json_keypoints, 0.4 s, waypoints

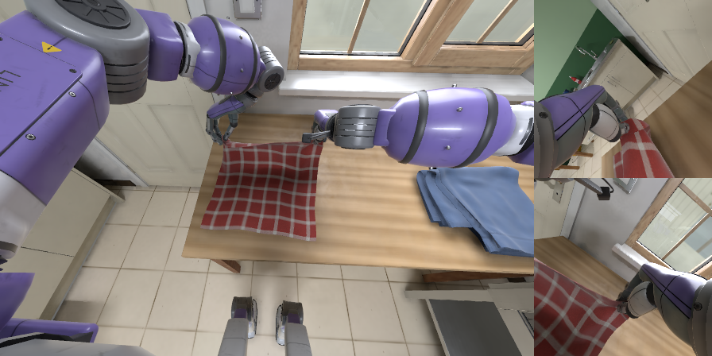R 527 -122 964, 19 1 -98, 98 4 19, 0, tips 12 43 124, 21 49 125, 2 49 126, -12 47 122. L 520 153 965, -26 10 -96, -1 -99 -10, 0, tips 17 -45 122, 21 -58 125, 4 -59 125, -12 -53 122. Base. Head 3 57. Camera 132 4 1354, 54 3 -84, 5 -100 0
{"right": {"points": [503.5, -123.4, 1081.6, 516.9, -122.8, 961.9, 536.5, -122.1, 965.8], "thumb": [12.4, 42.7, 123.7], "index": [21.5, 49.2, 125.3], "middle": [1.8, 48.6, 126.2], "ring": [-12.3, 46.9, 121.7]}, "left": {"points": [551.3, 141.2, 1080.1, 520.0, 143.1, 963.9, 520.2, 163.0, 965.9], "thumb": [16.8, -45.2, 121.5], "index": [20.5, -57.7, 125.3], "middle": [3.9, -58.5, 125.2], "ring": [-12.1, -52.5, 121.6]}, "base": [0.0, 0.0, 0.000], "head": [0.051, 1.001]}

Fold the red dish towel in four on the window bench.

{"right": {"points": [483.5, -124.3, 1076.6, 497.0, -123.9, 956.9, 516.6, -123.1, 960.8], "thumb": [18.3, 71.2, 109.5], "index": [18.6, 30.9, 116.9], "middle": [4.9, 38.0, 120.5], "ring": [-12.3, 47.6, 121.7]}, "left": {"points": [531.4, 140.1, 1075.1, 500.0, 142.0, 958.9, 500.2, 161.9, 960.9], "thumb": [18.8, -64.5, 111.3], "index": [19.8, -40.6, 118.1], "middle": [4.5, -51.6, 121.4], "ring": [-12.1, -53.8, 121.6]}, "base": [-0.2, 0.0, 0.000]}
